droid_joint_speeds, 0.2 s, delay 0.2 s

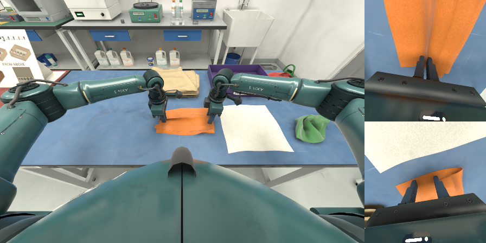R joints 81 34 -95 90 -96 77 -29, 490 -135 14, 0 6 -100, -100 6 0, 42. L joints 77 28 -90 90 -100 80 -32, 481 88 14, 0 -6 -100, -100 7 -1, 8. Torso joints 346. Base. Head 0 52. Camera 104 0 468, 62 0 -78, 0 -100 0

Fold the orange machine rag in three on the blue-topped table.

[0.00, 0.00, 0.00, 0.00, 0.00, 0.00, 0.00, 0.62, 0.00, -0.01, 0.00, -0.03, 0.02, 0.01, -0.02, 0.98, 0.000, 0.000, 0.000, 0.00, 0.00, 0.00]
